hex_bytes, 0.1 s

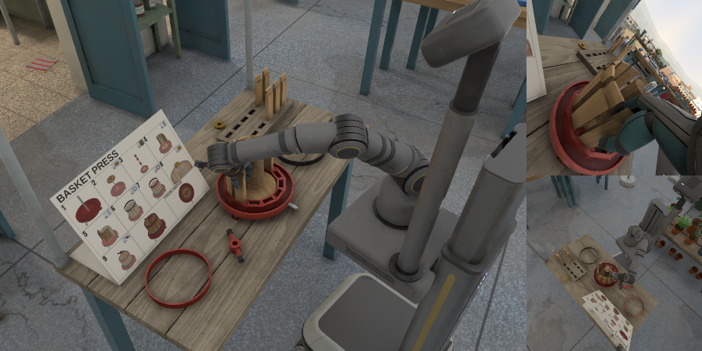R -69 978 965, 1 100 0, 47 0 88, 26, tips 12 20 105, 18 58 105, 3 59 106. Base. Camera 1108, 0 70 71, 100 0 0

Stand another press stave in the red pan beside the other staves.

800800767800800800AC9800800800800800800800800800800800800
